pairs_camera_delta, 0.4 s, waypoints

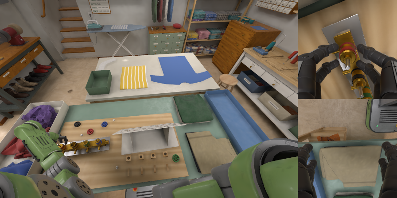R 486 395 536, 0 65 76, -99 8 -7, 126, tips 18 -74 147, 18 74 147, -18 74 147, -18 -74 147. L -594 318 729, 0 65 76, 23 -74 63, 33, tips 19 25 147, 18 -24 147, -18 -24 147, -18 26 146. Base. Camera 850, 0 -65 -76

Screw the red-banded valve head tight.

R: position x=+0 y=+0 z=+0 rotation rx=+0.1 ry=+0.0 rz=+0.0 index index_x=+0 index_y=+0 index_z=+0 middle middle_x=+0 middle_y=+0 middle_z=+0 ring ring_x=+0 ring_y=+0 ring_z=+0 | L: position x=-1 y=+0 z=-1 rotation rx=+0.0 ry=-35.5 rz=-41.8 grip=-1 thumb thumb_x=+0 thumb_y=+0 thumb_z=+0 middle middle_x=+0 middle_y=-1 middle_z=+0 ring ring_x=+0 ring_y=-2 ring_z=+0 | base forward=+0 left=+0 turn_left=+0.0
